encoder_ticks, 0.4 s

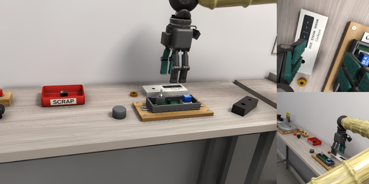R joints 128 31 63 100 -59 -81 -21, 719 -72 933, 0 1 -100, -98 18 1, 69. Torso joints 402. Camera 126 376 1183, 80 -44 -40, -45 -89 7
3505,2403,2768,3184,1381,1130,1807,69,402

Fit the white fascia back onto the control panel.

3482,2385,2762,3128,1370,1131,1773,74,402
